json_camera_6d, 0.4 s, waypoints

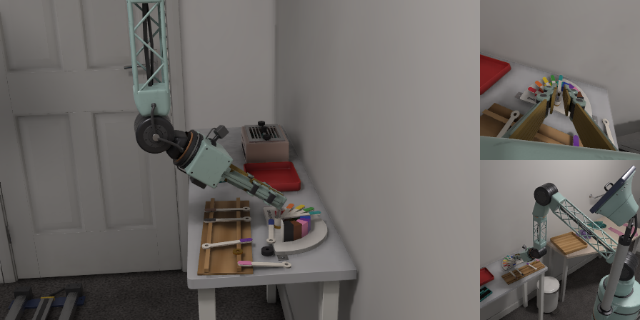R 83 92 1343, 81 46 37, 25 30 -92, 18. Base. Camera 649, -2 -94 -35
{"arm": {"position": [0.083, 0.092, 1.343], "rotation": [0.537, -0.834, -0.124, 0.250, 0.297, -0.921], "gripper": 0.018}, "base": [0.000, 0.000, 0.000]}

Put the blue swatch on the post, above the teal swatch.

{"arm": {"position": [0.075, 0.062, 1.323], "rotation": [0.592, -0.755, 0.282, 0.503, 0.073, -0.861], "gripper": 0.018}, "base": [0.000, 0.000, 0.000]}
